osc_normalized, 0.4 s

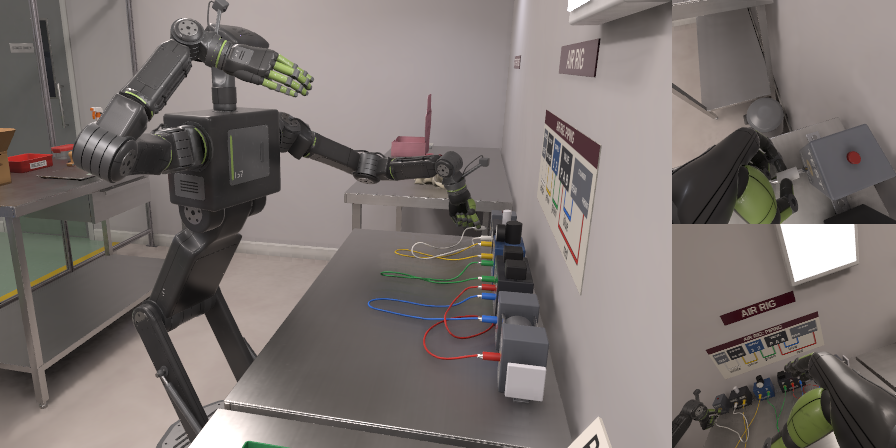R 335 -136 481, 21 80 -56, 98 -18 10, 96, tips 15 -12 123, 21 106 124, 4 106 125, -13 107 122, -28 104 102. L 597 449 39, 56 -27 -78, 30 -82 49, 2, tips 19 -34 107, 18 -56 108, 7 -45 62, -10 -43 56, -22 -42 50. Base. Camera 1059 -1122 520, -50 82 -28, 85 52 0

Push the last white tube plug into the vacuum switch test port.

[-0.002, -0.001, 0.000, 0.000, 0.000, 0.000, -1.00, 0.000, 0.000, 0.000, 0.000, 0.000, 0.000, 0.000, 0.000, 0.000, 0.000, 0.000, 0.000, 0.000, 0.000, 0.000, 0.059, 0.016, 0.003, 0.000, 0.000, 0.000, 1.00, 0.000, 0.000, 0.000, 0.000, 0.000, 0.000, 0.000, 0.000, 0.000, 0.000, 0.000, 0.000, 0.000, 0.000, 0.000, 0.000, 0.000, 0.000]
